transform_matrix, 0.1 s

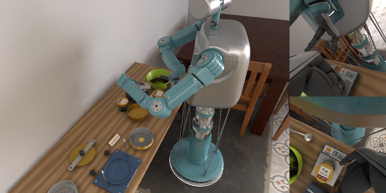R 276 11 239, 72 -52 -46, -47 13 -87, 72, tips 15 -12 123, 15 105 124, 7 44 74. L 372 135 212, -12 -8 -99, 67 72 -14, 0, tips 21 -44 80, 18 -47 124, 6 -44 75. Base. Camera 109 1092 1076, 21 -73 -65, -97 -23 -6
right matrix: -0.518 -0.466 0.717 0.276 -0.842 0.132 -0.523 0.011 0.149 -0.875 -0.461 0.239; gripper: 0.072; thumb: 0.015 -0.012 0.123; index: 0.015 0.105 0.124; middle: 0.007 0.044 0.074
left matrix: -0.728 0.675 -0.120 0.372 0.685 0.725 -0.079 0.135 0.034 -0.140 -0.990 0.212; gripper: 0.000; thumb: 0.021 -0.044 0.080; index: 0.018 -0.047 0.124; middle: 0.006 -0.044 0.075
base: 0.000 0.000 0.000

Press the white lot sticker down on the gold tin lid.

right matrix: -0.518 -0.464 0.718 0.276 -0.843 0.133 -0.522 0.011 0.147 -0.876 -0.460 0.239; index: 0.016 0.105 0.124; middle: 0.007 0.044 0.075
left matrix: -0.727 0.676 -0.123 0.371 0.686 0.724 -0.076 0.152 0.037 -0.140 -0.989 0.218; index: 0.018 -0.047 0.125; middle: 0.006 -0.043 0.075
